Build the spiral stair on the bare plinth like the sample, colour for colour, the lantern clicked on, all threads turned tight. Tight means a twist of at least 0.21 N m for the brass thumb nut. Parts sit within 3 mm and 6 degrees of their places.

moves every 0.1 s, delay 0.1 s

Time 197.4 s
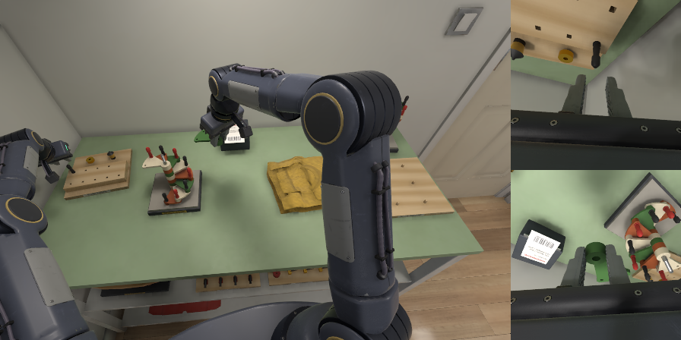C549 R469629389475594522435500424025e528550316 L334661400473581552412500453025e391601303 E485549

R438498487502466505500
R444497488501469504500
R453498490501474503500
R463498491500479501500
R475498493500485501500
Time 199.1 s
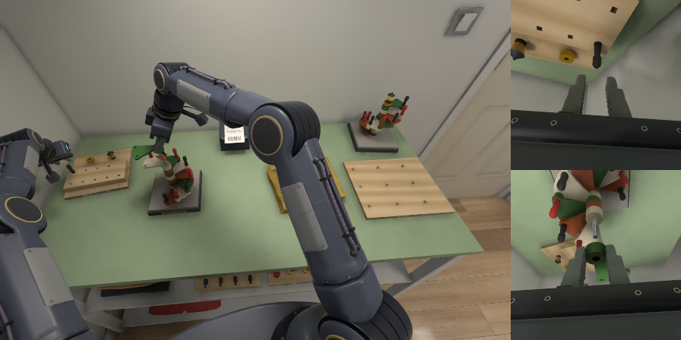C549 R430629382459591499502500400025e512568328 L334661400473581552412500453025e391600303 E485549

hold
R502503499
R502507499501501499500
R502512499
R501515498500501500500
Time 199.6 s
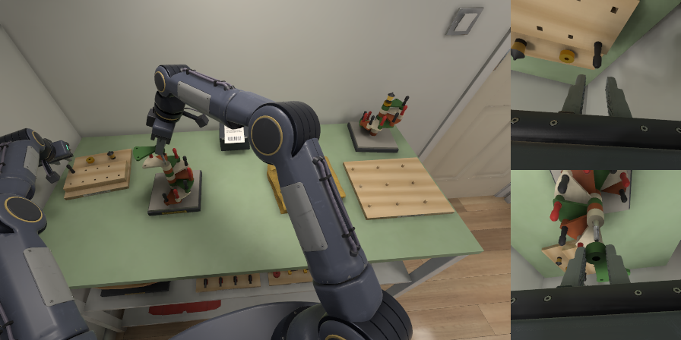C549 R430631382460591500501500400025e512568328 L334661400473581552412500453025e391600303 E485549

R502516499
R502517499
R501517499
R501517499
R501513499
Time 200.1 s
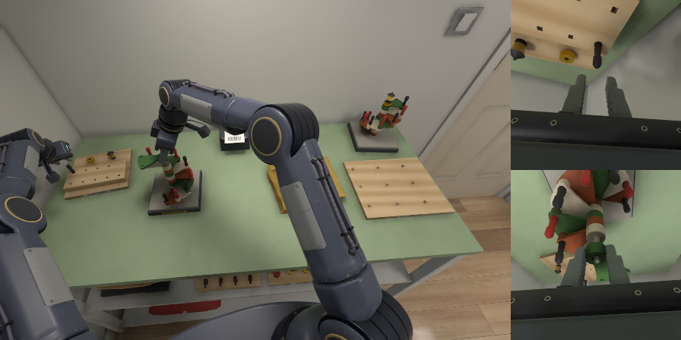C549 R430640382459591499501500400025e512570330 L334661400473581552412500453025e391600303 E485549

R502510499
R501507500
hold
hold
R501498500501501500511 L502501498
